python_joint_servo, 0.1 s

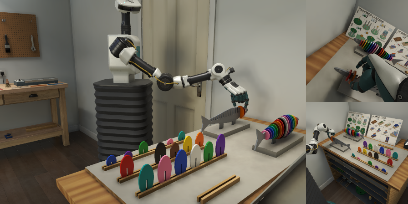R joints 48 -8 58 -25 -69 49, 698 -199 136, 17 15 -97, 77 -64 4, 31, tips 14 15 125, 15 77 126, 6 45 63, -10 43 57, -22 42 51. Torso joints 414. Base. Camera 488 -1537 439, -20 96 -22, 98 20 -1
arm.servo_j([0.837, -0.134, 1.010, -0.430, -1.204, 0.853])
arm.gripper.move(0.031)
arm.move_thumb(0.014, 0.015, 0.125)
arm.move_index(0.015, 0.077, 0.126)
arm.move_middle(0.006, 0.045, 0.063)
arm.move_ring(-0.010, 0.043, 0.057)
arm.move_little(-0.022, 0.042, 0.051)
torso.move(0.414)
base.move(0.000, 0.000, 0.000)

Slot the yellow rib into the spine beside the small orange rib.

arm.servo_j([0.871, -0.126, 1.095, -0.434, -1.333, 0.837])
arm.gripper.move(0.033)
arm.move_thumb(0.015, 0.014, 0.125)
arm.move_index(0.015, 0.080, 0.126)
arm.move_middle(0.006, 0.044, 0.071)
arm.move_ring(-0.010, 0.041, 0.064)
arm.move_little(-0.021, 0.039, 0.055)
